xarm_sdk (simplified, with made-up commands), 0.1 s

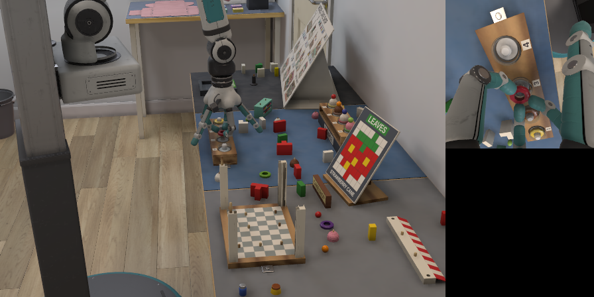R 404 -33 53, 0 0 -100, -7 100 0, 26, tips 0 -21 132, 102 -34 138, 13 16 132, -12 16 132, -102 -33 139. Base. Camera -121 -1567 756, 29 86 -42, 94 -33 -3
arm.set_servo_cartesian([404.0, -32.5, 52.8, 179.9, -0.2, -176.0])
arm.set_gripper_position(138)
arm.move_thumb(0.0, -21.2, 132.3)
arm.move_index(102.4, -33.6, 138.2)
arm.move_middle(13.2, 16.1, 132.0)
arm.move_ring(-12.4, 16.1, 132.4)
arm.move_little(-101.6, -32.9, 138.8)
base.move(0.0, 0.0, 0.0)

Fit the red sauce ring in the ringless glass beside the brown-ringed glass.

arm.set_servo_cartesian([403.2, -32.2, 46.7, 179.9, -0.1, -175.9])
arm.set_gripper_position(59)
arm.move_thumb(0.0, -18.6, 130.6)
arm.move_index(102.2, -33.6, 138.4)
arm.move_middle(12.3, 13.8, 130.4)
arm.move_ring(-11.1, 13.7, 131.0)
arm.move_little(-101.8, -33.0, 138.5)
base.move(0.0, -0.1, 0.0)
